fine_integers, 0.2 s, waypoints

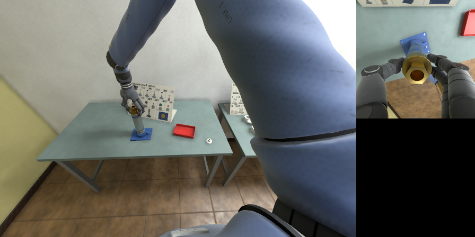R 809 79 222, 0 0 -100, -58 -81 0, 49, tips 0 -35 176, 15 36 178, -15 36 178. Base. Head -16 41. Camera 138 -25 708, 72 -21 -66, -28 -96 0
80870,7853,22225,29870,-9601,-17,4851,0,-3522,17588,1517,3608,17775,-1517,3550,17790,0,0,0,-2812,7162

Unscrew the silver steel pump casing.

80809,7794,22205,31221,-3181,-21,3399,0,-157,16303,1517,817,16970,-1517,936,17025,1,-1,-3,-2784,7166
